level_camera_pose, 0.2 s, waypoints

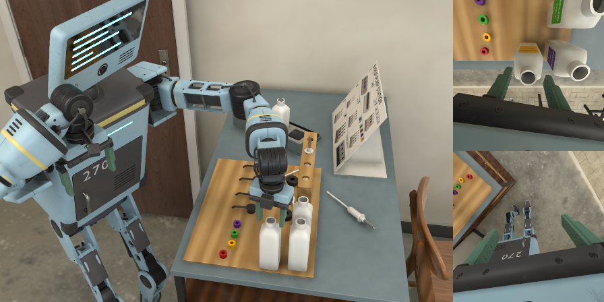R -352 739 896, 0 100 0, -67 0 -74, 110. L 89 979 980, 0 100 -1, 91 -1 -41, 55. Base. Camera 1172, -2 60 80, 100 4 0
R412685474500600500433500426110 L522745495500600499591499459055 B500500500

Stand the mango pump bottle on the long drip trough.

L522746495500600499591499458055
